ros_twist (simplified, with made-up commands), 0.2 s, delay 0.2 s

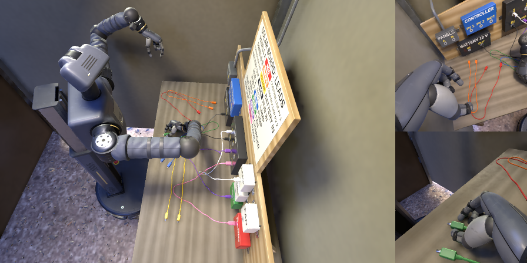R 346 -9 13, -65 -5 -76, -7 100 -1, 10, tips 16 29 124, 16 64 125, 7 44 74, -10 40 66, -22 39 59. L 385 291 361, -6 -25 -97, -97 26 -1, 24, tips 16 -20 125, 15 -74 126, 6 -43 74, -10 -40 66, -22 -39 59. Base. Camera 246 -743 1116, 22 52 -83, 95 -32 5

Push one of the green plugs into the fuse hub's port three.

right_twist: {linear: {x: 0.000, y: 0.000, z: -0.002}, angular: {x: 0.00, y: 0.00, z: 0.00}}
right_gripper: {position: 0.000}
right_thumb: {thumb_x: -0.002, thumb_y: 0.021, thumb_z: -0.003}
right_index: {index_x: 0.001, index_y: -0.019, index_z: 0.001}
right_middle: {middle_x: 0.000, middle_y: 0.000, middle_z: 0.000}
right_ring: {ring_x: 0.000, ring_y: 0.000, ring_z: 0.000}
right_little: {little_x: 0.000, little_y: 0.000, little_z: 0.000}
left_twist: {linear: {x: 0.000, y: 0.000, z: 0.000}, angular: {x: 0.00, y: 0.00, z: 0.00}}
left_gripper: {position: 0.024}
left_thumb: {thumb_x: 0.000, thumb_y: 0.000, thumb_z: 0.000}
left_index: {index_x: 0.000, index_y: 0.000, index_z: 0.000}
left_middle: {middle_x: 0.000, middle_y: 0.000, middle_z: 0.000}
left_ring: {ring_x: 0.000, ring_y: 0.000, ring_z: 0.000}
left_little: {little_x: 0.000, little_y: 0.000, little_z: 0.000}
cmd_vel: {linear: {x: 0.000, y: 0.000}, angular: {z: 0.00}}
